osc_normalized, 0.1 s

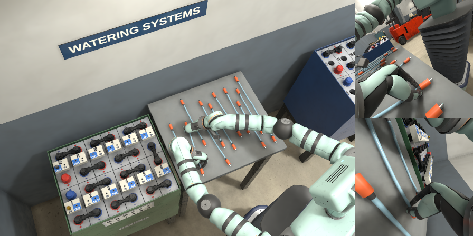R 708 16 869, 42 -18 -89, 46 89 4, 0, tips 12 31 104, 13 47 105, 6 37 56. L 531 111 862, -25 17 -95, 47 88 4, 1, tips 13 -29 104, 14 -48 105, 6 -37 57. Base. Camera 272 565 2394, 30 -32 -90, -70 -71 2

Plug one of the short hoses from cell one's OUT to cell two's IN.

[-0.002, 0.000, 0.003, 0.000, 0.000, 0.000, 1.00, 0.000, 0.000, 0.000, 0.000, 0.006, 0.003, 0.000, 0.000, -0.008, 0.000, 0.000, 0.000, 0.000, 0.000, 0.000, 1.00, 0.000, 0.000, 0.000, 0.000, 0.000, 0.000, 0.000, 0.000, 0.006, 0.000, 0.000, 0.000]
